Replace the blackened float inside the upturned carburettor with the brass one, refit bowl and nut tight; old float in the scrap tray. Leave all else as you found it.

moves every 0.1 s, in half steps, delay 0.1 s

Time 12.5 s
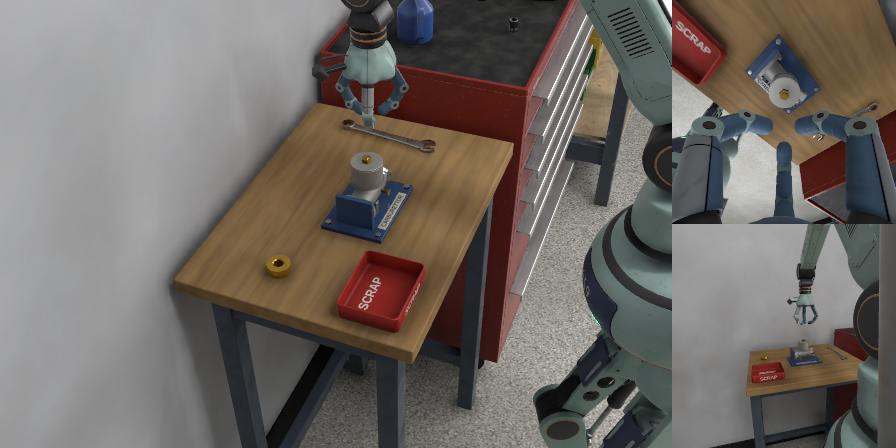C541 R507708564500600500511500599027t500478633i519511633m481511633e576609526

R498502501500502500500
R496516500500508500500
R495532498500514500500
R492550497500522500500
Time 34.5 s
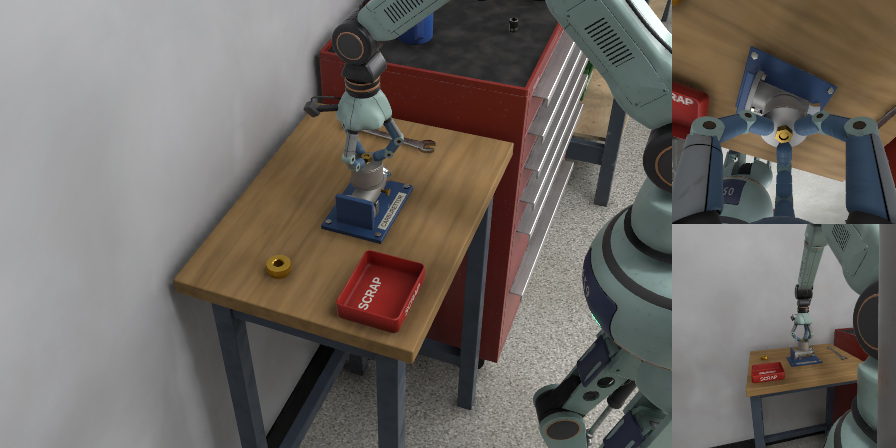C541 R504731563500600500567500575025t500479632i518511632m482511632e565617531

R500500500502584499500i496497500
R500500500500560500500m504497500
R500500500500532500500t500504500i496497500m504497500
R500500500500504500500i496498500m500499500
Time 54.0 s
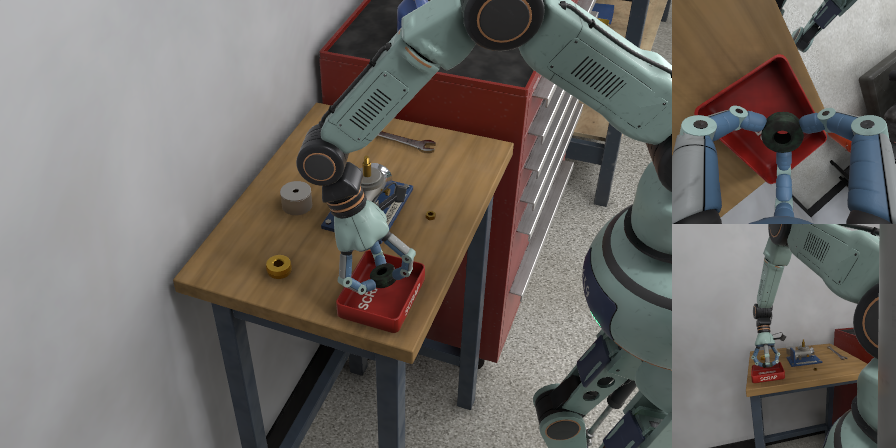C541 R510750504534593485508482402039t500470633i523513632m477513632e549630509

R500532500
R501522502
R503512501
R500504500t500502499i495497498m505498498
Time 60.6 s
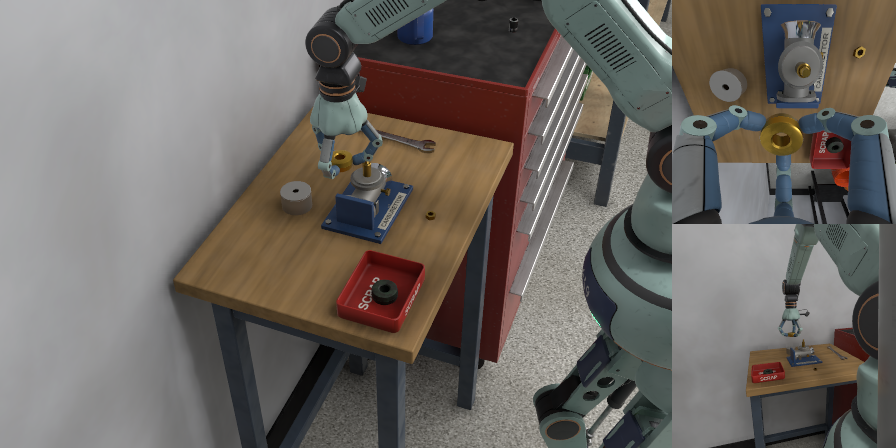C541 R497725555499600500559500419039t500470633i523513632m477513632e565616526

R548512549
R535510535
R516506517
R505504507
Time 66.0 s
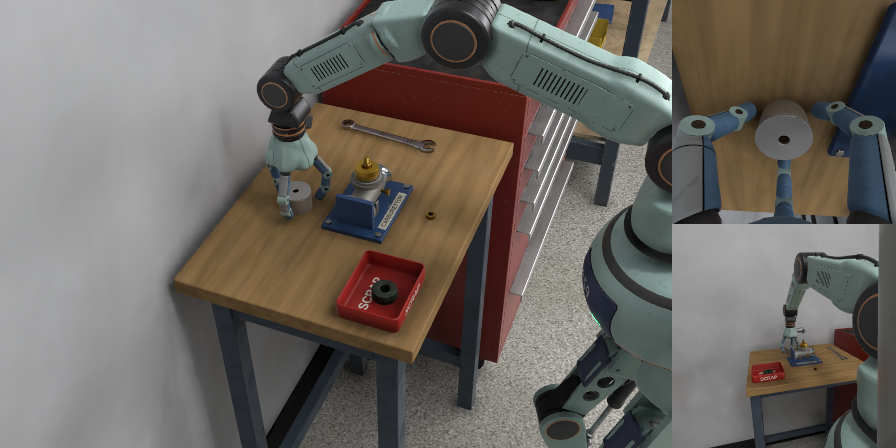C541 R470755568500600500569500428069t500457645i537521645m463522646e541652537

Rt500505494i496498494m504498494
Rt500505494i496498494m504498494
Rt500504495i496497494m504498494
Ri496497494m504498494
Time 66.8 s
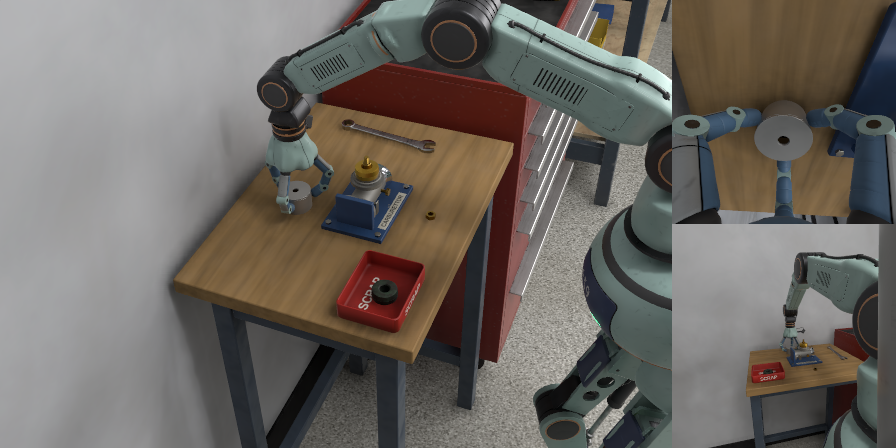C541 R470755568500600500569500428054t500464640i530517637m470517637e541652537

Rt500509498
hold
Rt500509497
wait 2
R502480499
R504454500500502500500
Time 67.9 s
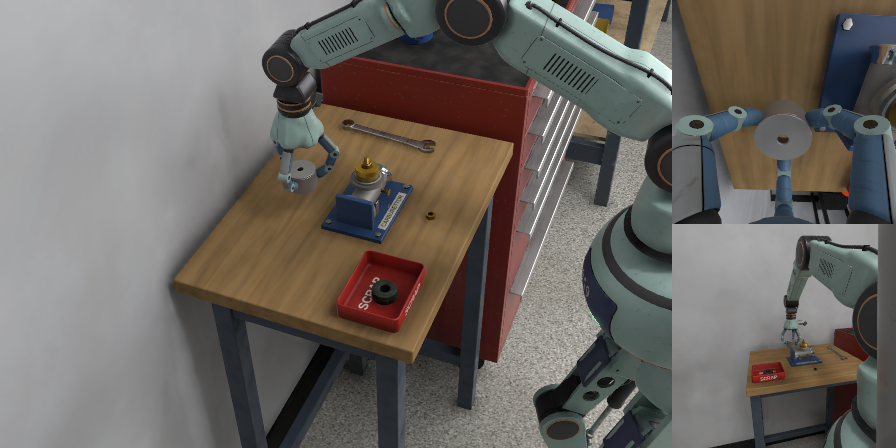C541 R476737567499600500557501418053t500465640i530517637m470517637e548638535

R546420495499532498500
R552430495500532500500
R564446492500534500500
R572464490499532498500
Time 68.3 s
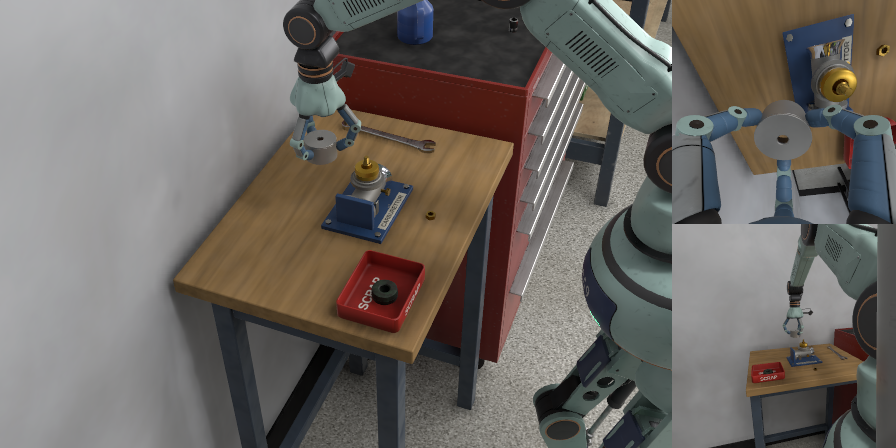C541 R488722565499600501535501406053t500465640i530517637m470517637e559623532

R577482492499530498500t500510496i490494497m510494497
R577498491499528498500
R556512493499522498500
R531518497499516498500
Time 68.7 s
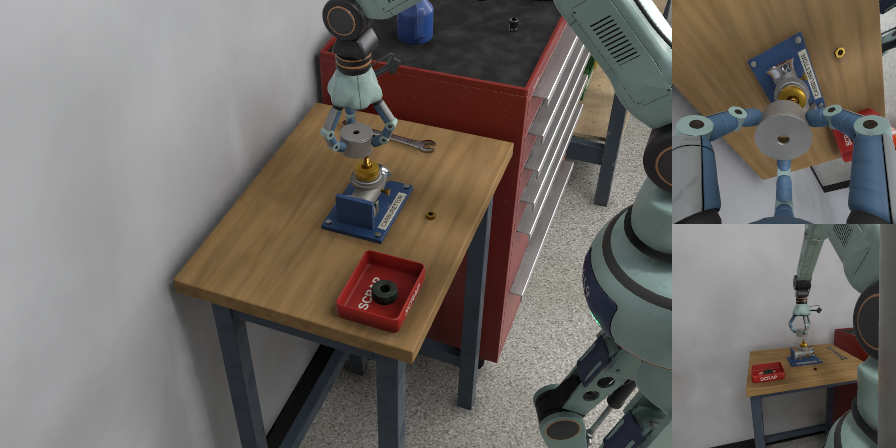C541 R503721563499600500515500401053t500465640i530517638m470517638e569614529

R511514500499510498500
hold
hold
hold
R499514498504500498500
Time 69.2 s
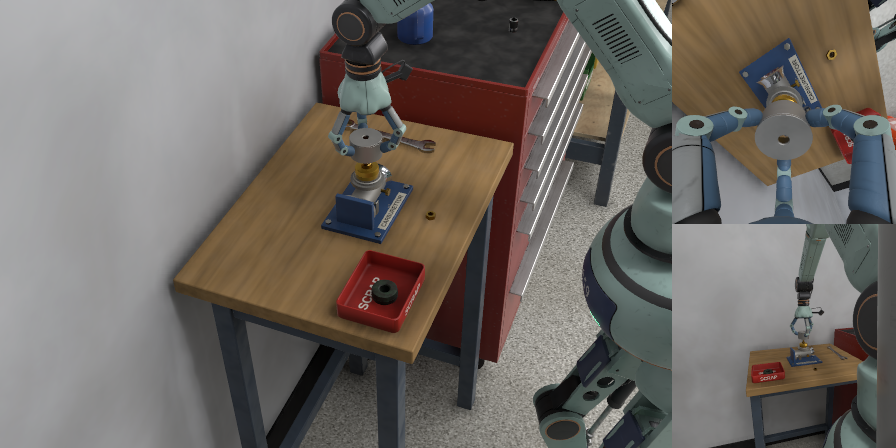C541 R504723563500600500511500401053t500465640i530517638m470517638e569614529

R499530498506500498500
R499540498
R500540500
R502532499
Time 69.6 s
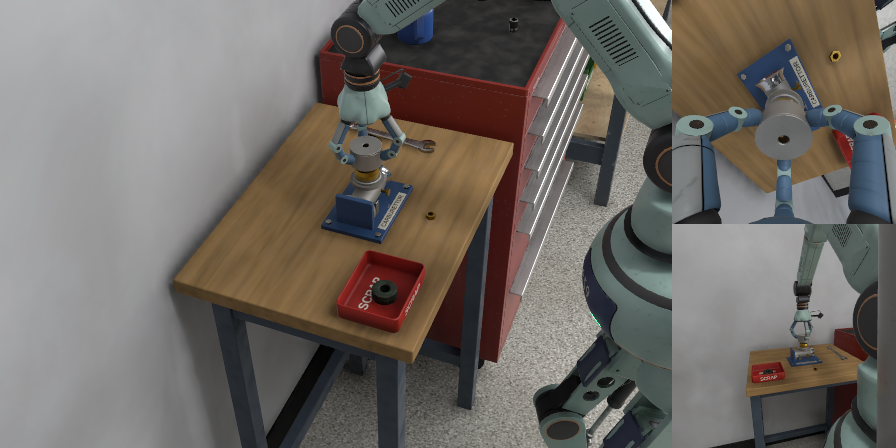C541 R504729563501600502511502401053t500465640i530517638m470517638e566617530

R502526499
R500520500
R500518500
R500512500501500502500
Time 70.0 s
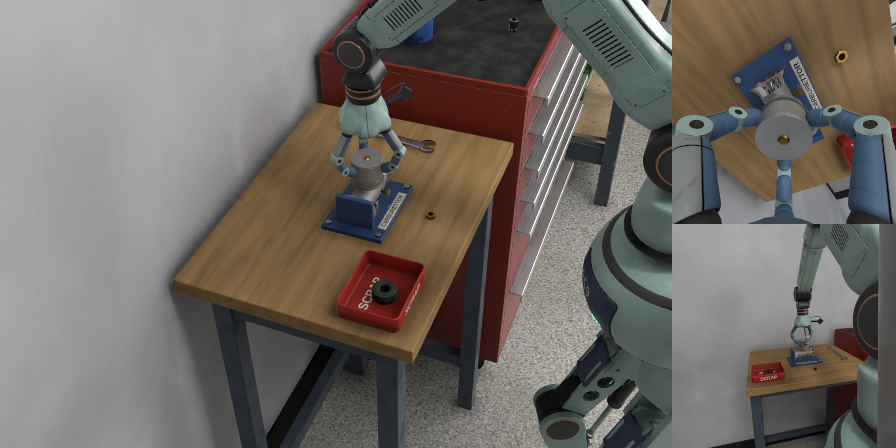C541 R504735563501600502511502401053t500465640i530517638m470517638e564618531

Rt500508497i492495498m507495498
Rt500502499i497498499m502498499
Rt500499501i501500501m499500501
Rt500497504i503501504m497502504
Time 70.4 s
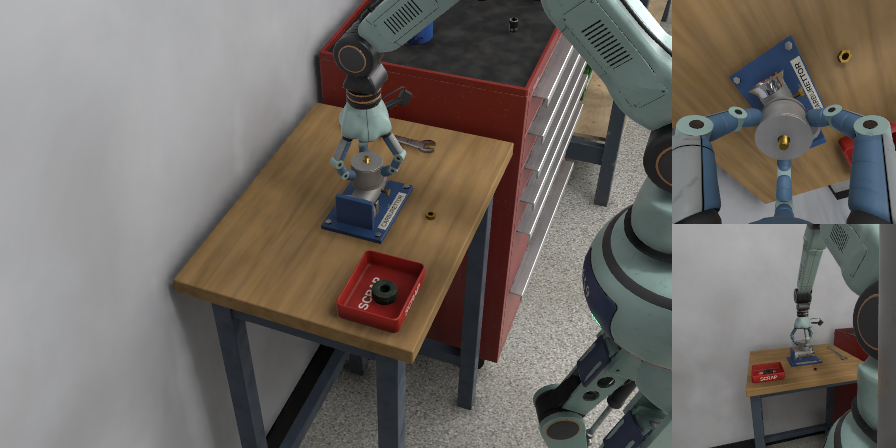C541 R504736563500600503511503401054t500465640i530518638m469518638e564618531

Rt500497506i504502507m496503507
Rt500494506i506504508m494504508
Rm496502505
Rt500497501i503502502
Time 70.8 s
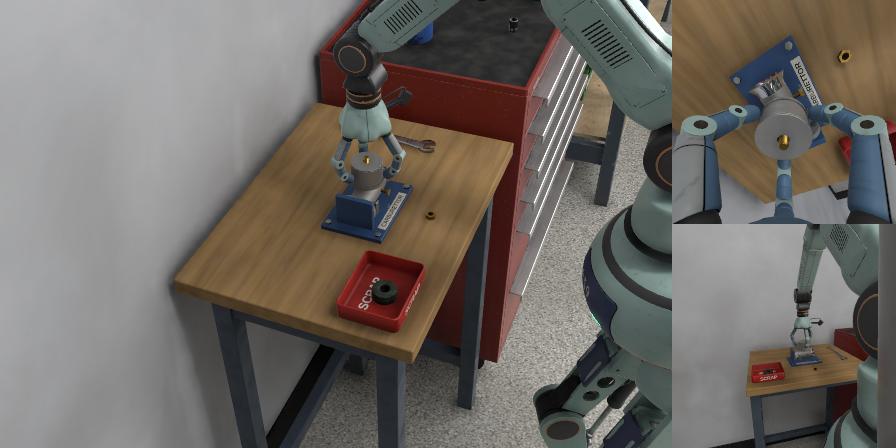C541 R504736563500600503511503401067t500459647i536521646m463521646e564618531

Rt500498500
hold
hold
Rm499500500
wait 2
R500478500t500507493i490494486m510494486
R500454500t500511489
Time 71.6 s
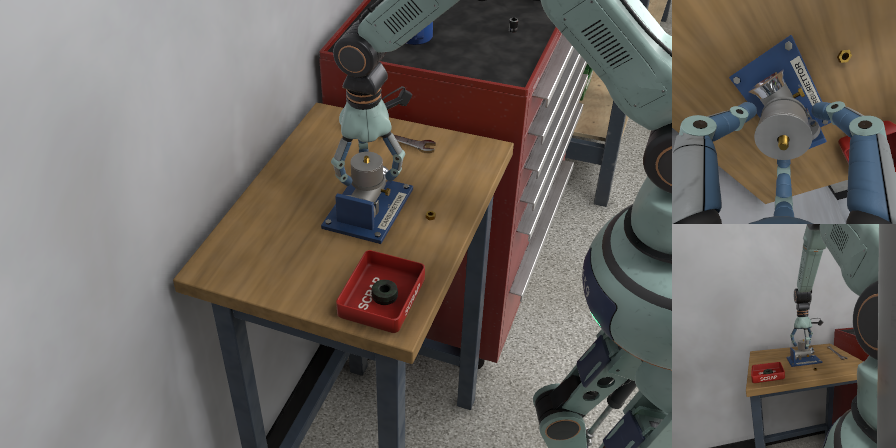C541 R504735563500600503511503401071t500457647i538522646m462521646e564618530

R506438499t500511487i491495488m509495488
R518438496t500509491i504502503m496503503
R547460488t500506496
R574492481
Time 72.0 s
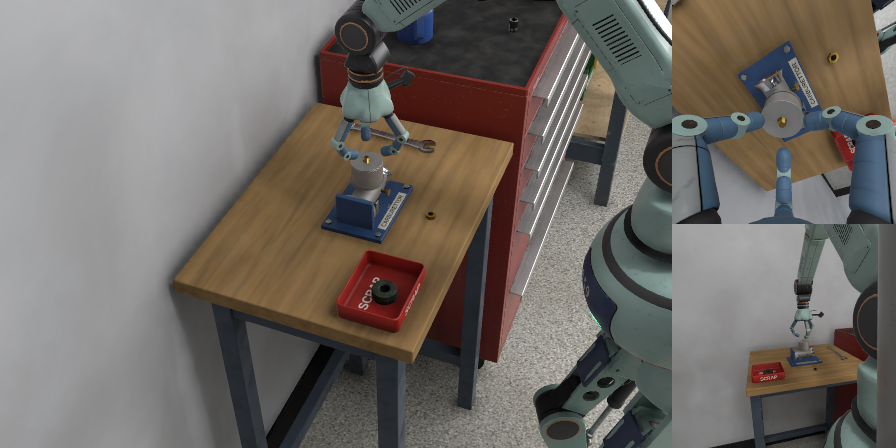C541 R507723563500600503511503401050t500470633i530517637m470517637e572611527

R583524479497500499500t500503500
R573550481t500505500
R559570485t500495501i498499499m502499499
R545580489t500496500i494496498m507496498
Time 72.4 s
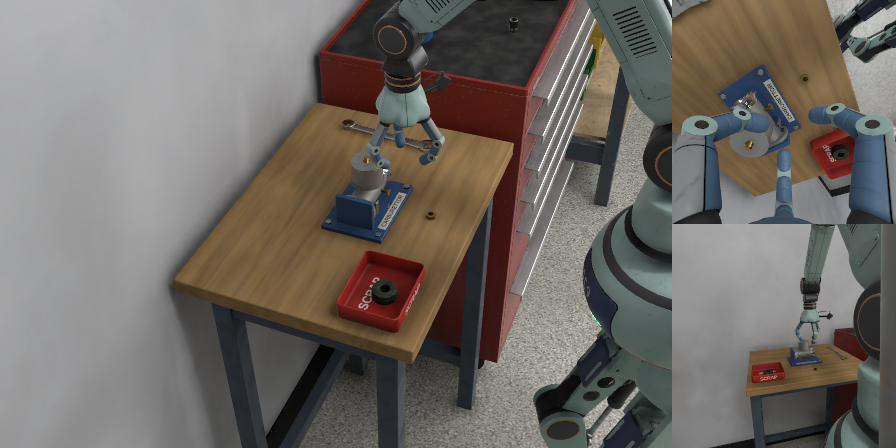C541 R524730558500600502511502401052t500475633i534519640m466520640e577608526

R538584492498500501500t500502499i491495493m510494493
R532576493498500501500i491495494m509494494
R525562493i493496495m507496495
R517546495i493496498m506496498
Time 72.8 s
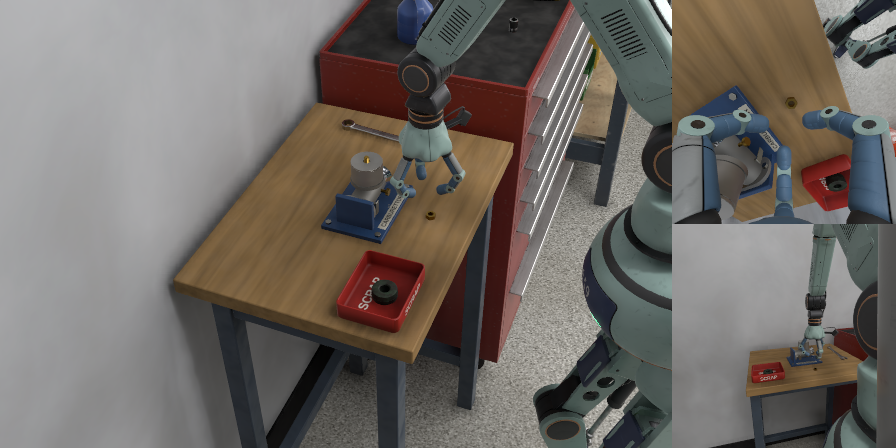C541 R532747556500600501511501401037t500476633i524514634m476514634e571613530

R510524498t500501500
Rt500502500
Rt500505499i498499498m503499498
Rt500501500i499500500m501500500
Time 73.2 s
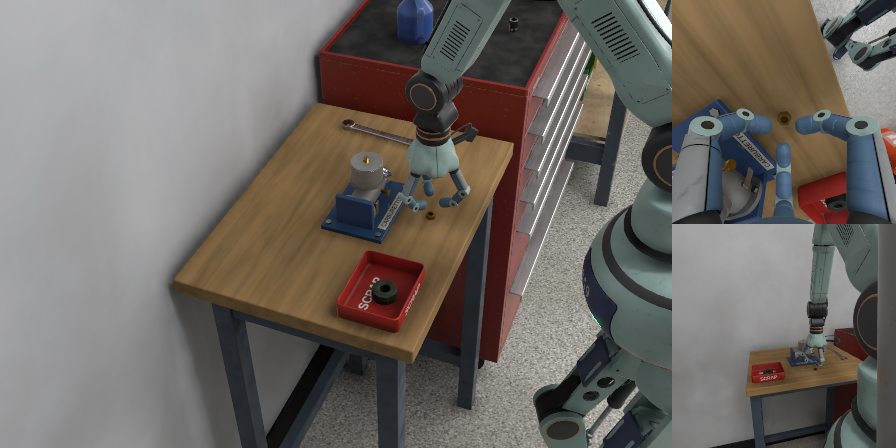C541 R533752556500600501511501401028t500478632i519511633m481511633e569614531

R500502500500498500500t500501499i496498498m504498498
R499510498500492500500t500499501i500500501m500500501
R499520498498488501500
R499528498498488501500m498501501
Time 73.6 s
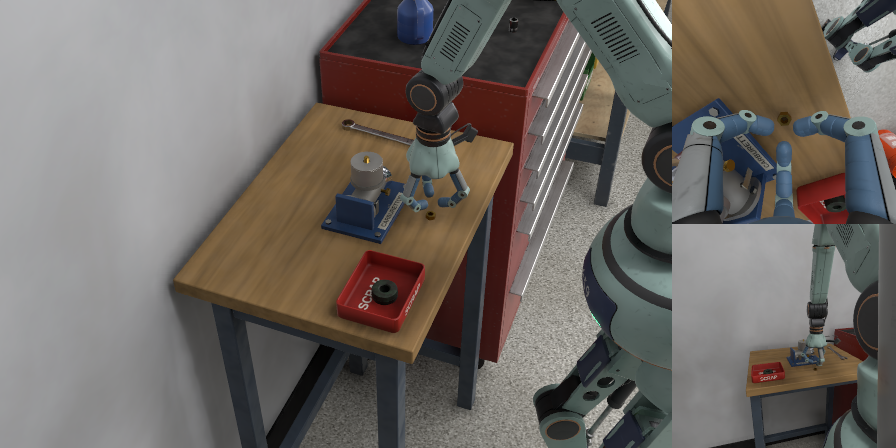C541 R533753556500600501515501401024t500479632i517510632m483510632e568615532

R497530499500490500500
R497528499
R500522500
hold
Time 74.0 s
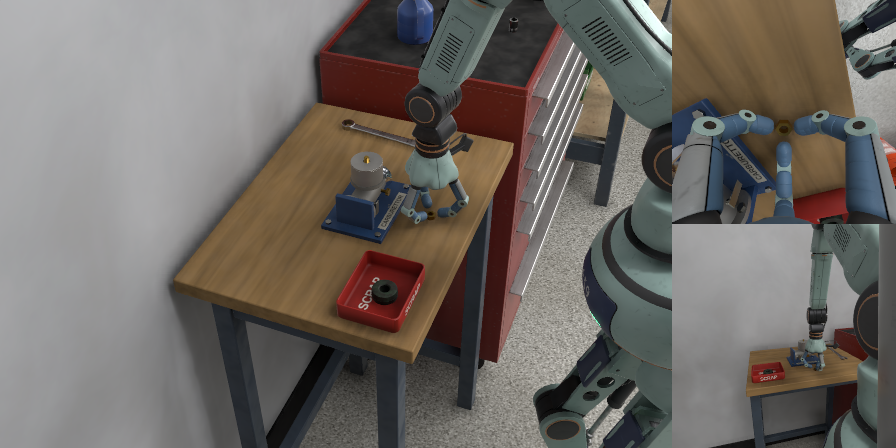C541 R533759556500600500520500402026t500479633i518510632m482511632e564619534

hold
R500500500
Rt500506499i496497500m504498500
hold
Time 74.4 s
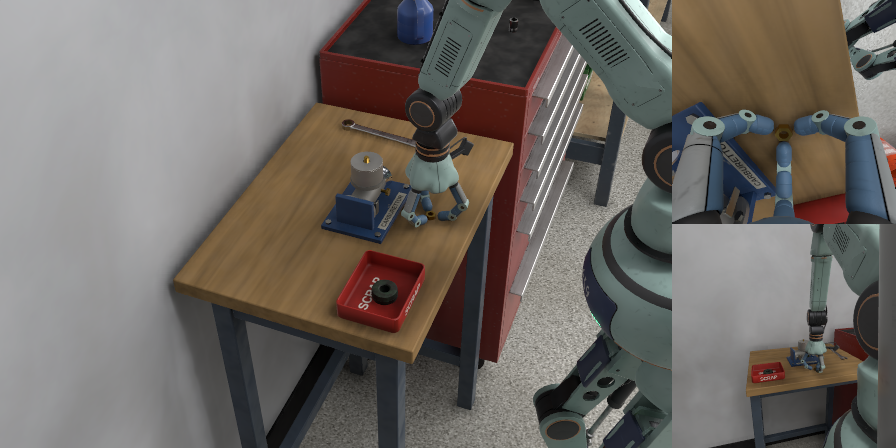C541 R533760556500600500520500402025t500480633i517510633m482510633e564619534

Rt500505500i496498500m504498500
Rt500504500i496498500m504497500
Rt500503500i496498500m504497500
Rt500501500i498499500m504497500
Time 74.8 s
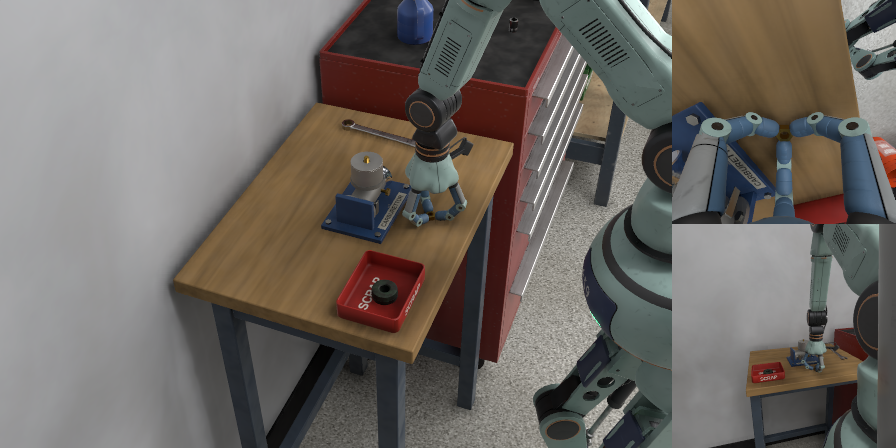C541 R533760556500600500520500402014t500486633i513508633m486508633e564619534

Rt500501499i497498498m503499498
Rt500504497i494496495m506497495
Rt500506495i491495493m509495493
hold
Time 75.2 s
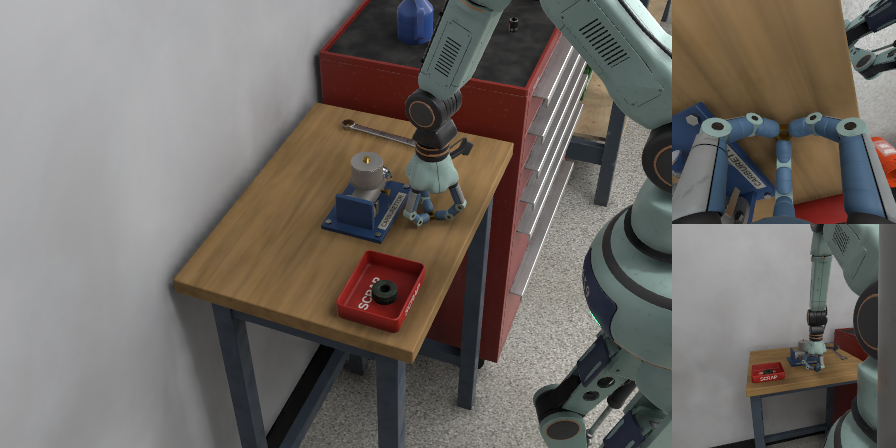C541 R533760556500600500520500402012t500486632i513507632m487507632e564619534

Rm508496495
Rt500505497
hold
hold
R500478500500498500500
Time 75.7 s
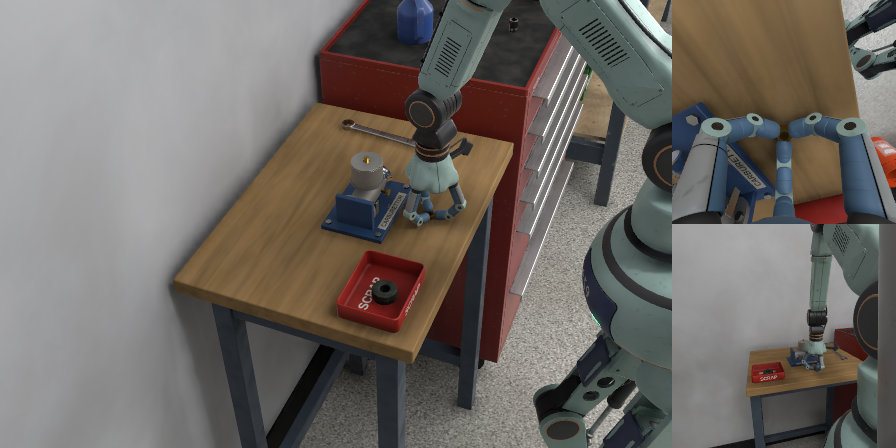C541 R533760556500600500520500402012t500486631i512507632m488507632e564619534

R498454501500494500500
R492434501500486500500
R486420504500476500500
R481412506500470500500
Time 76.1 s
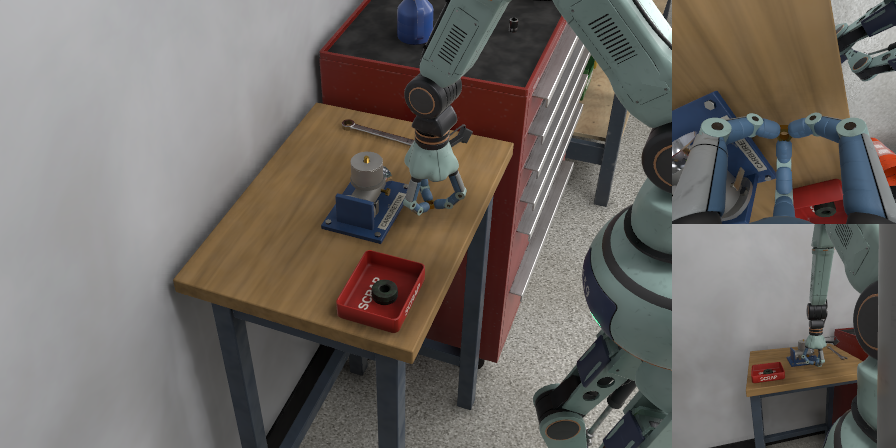C541 R532749556500600500528501404012t500486631i512507632m488507632e572612530

R481410506499468498500
R475416507499468498500
R465428509500468500500
R445452515500468500500
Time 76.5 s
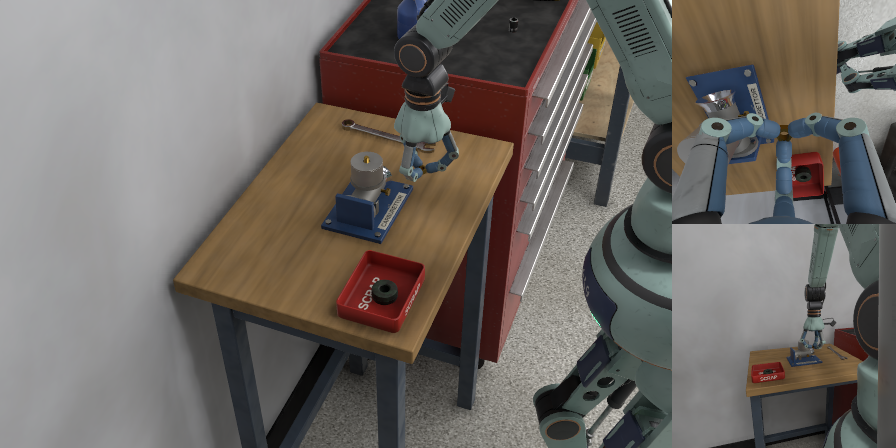C541 R527730557500600500550500413012t500486631i512507632m488507632e580606525

R427476519499468498500
R419500520497470499500
R424512520498474501500
R440514517501480502500
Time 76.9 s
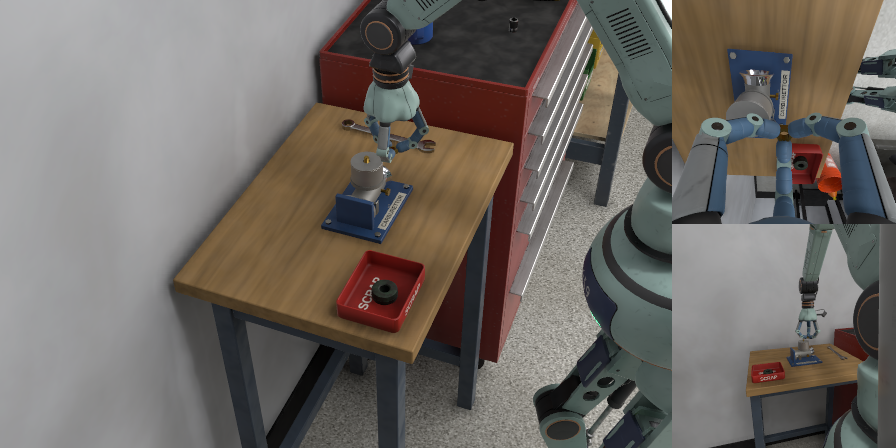C541 R512726561501600499569499427012t500486631i512507632m488507632e571612529

R459510511501484502500
R480506504
R494502501
hold
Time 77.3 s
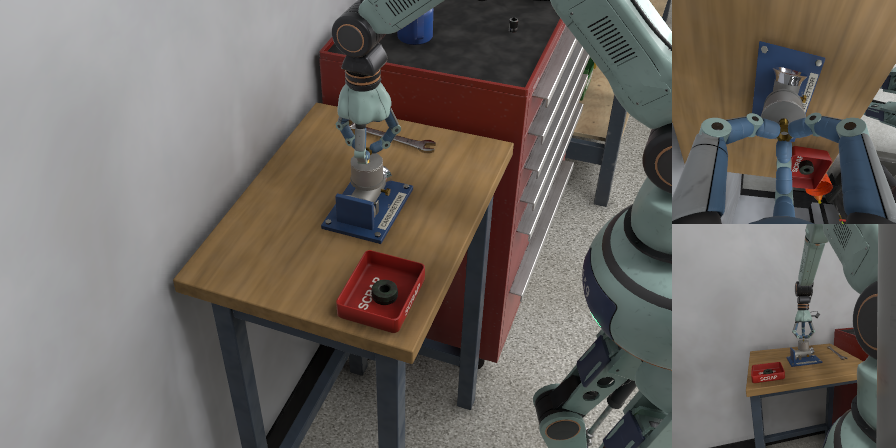C541 R504728563500600500575500434012t500486631i512507632m488507632e567616530

hold
R500508500i491495494m509494493
R501514502t500506497i490495493
R501516502
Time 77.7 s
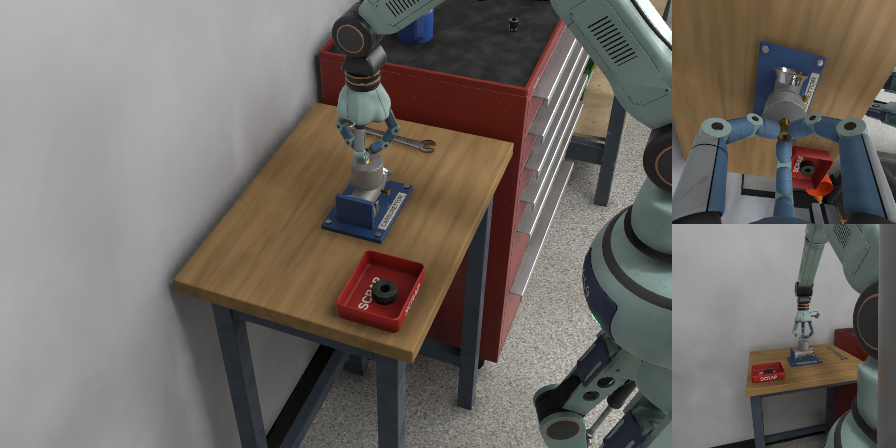C541 R504729563500600500575500434012t500486632i512507632m487507632e566616530

R502514499500502500500
R500508500500512500500
R500502500500528500500
R500502500500550500500
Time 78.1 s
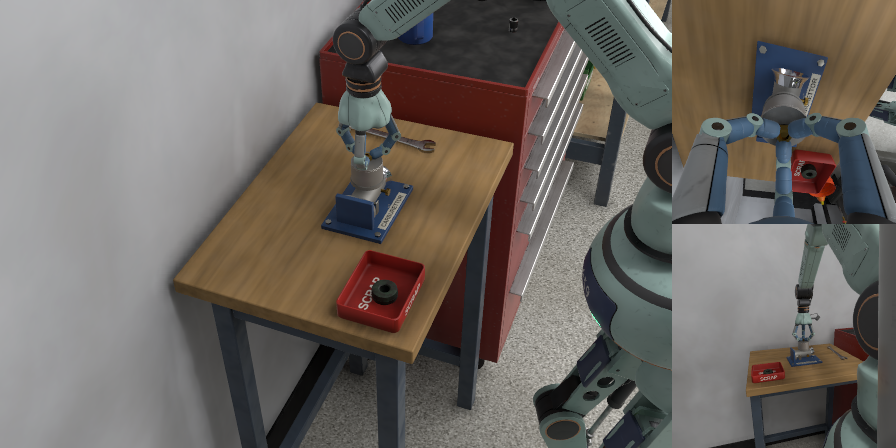C541 R504731563500600500570500429012t500486632i512507632m487507632e566617531

R500502500500570500500
R500502500502588499500
R498502501502602499500
R498502501500606500500
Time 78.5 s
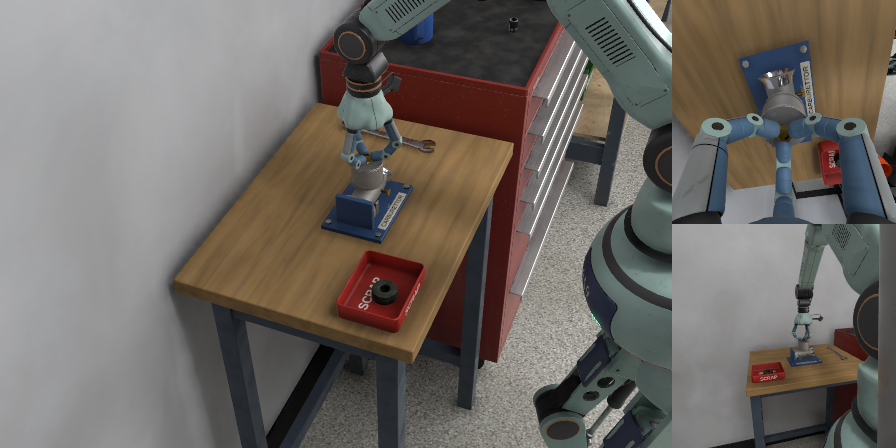C541 R504731563500600500521500402012t500486632i512507632m487507632e566617530

R498502501500608500500
R499502503500610500500
R501502502500606500500
R501502502500610500500
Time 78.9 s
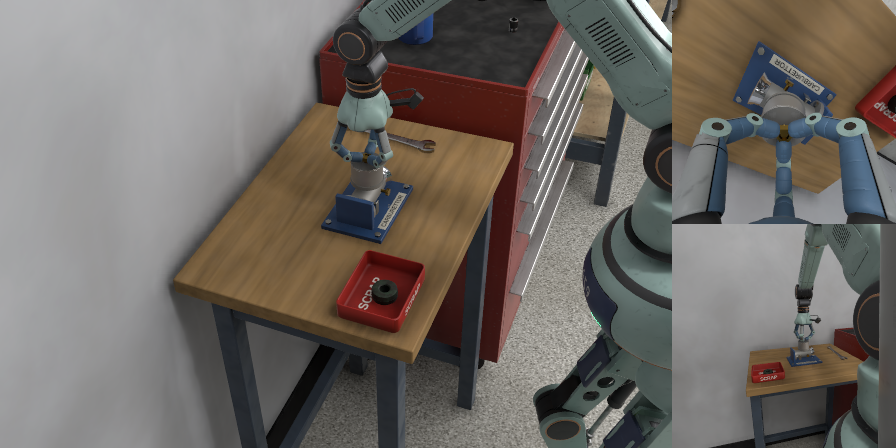C541 R504731563500600500445500416012t500486632i512507632m488507632e566617531

R499502503500610500500
R498502501500606500500
R500502500500608500500
R501502502500608500500
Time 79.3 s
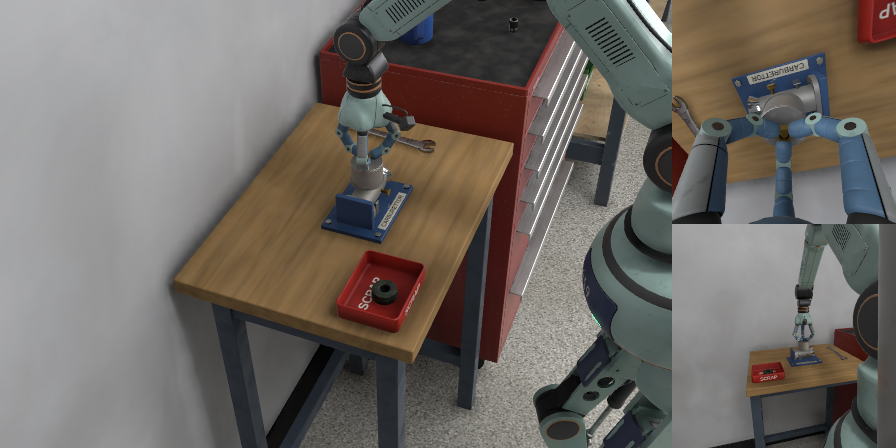C541 R504731563500600500401500483012t500486632i512507632m488507631e566617530

R501502502500608500500
R501502502500610500500
R500502500500608500500
R500502500500606500500
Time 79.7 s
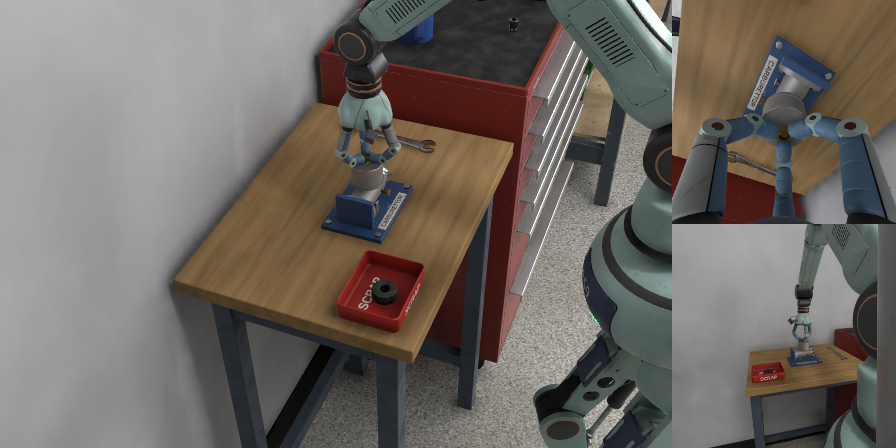C541 R504731563500600500420500559012t500486632i512507632m488507631e566617530

R500502500500608500500
R500502500500608500500
R500502500500608500500
R500502500500610500500
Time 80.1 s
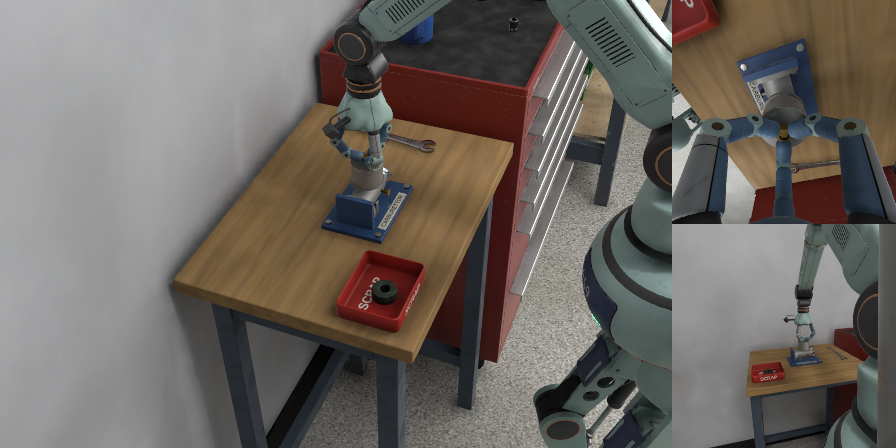C541 R504731563500600500488500599012t500486632i512507632m487507631e566617530

R500502500500606500500t500506496i491494494
R500502500500606500500
R500502500500608500500
R500500500500610500500
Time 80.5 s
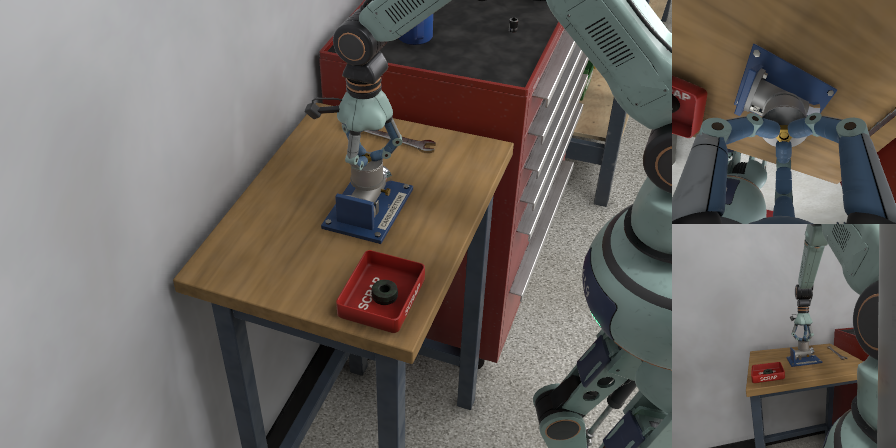C541 R504731563500600500563500578012t500486632i512506632m488507631e566617531

R500500500500608500500
R498502501500608500500
R498502501500604500500t500505497i493496495m507496495
R498500501500586500500t500502499i497498499m503498499
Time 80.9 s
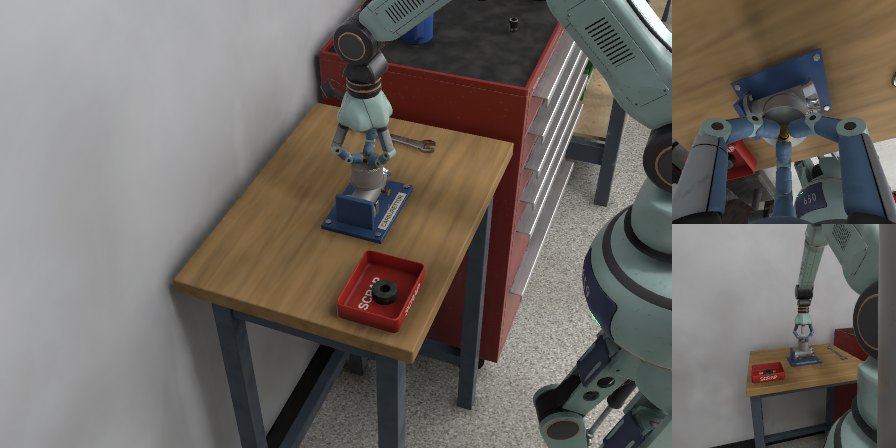C541 R504731563500600500600500508012t500486632i512506632m487507631e566617531

R498500501500560500500t500499500i501500500m499500500
R498502501500532500500t500496500i503501500m497501500
R500502500t500495500i504502500m496502500
hold
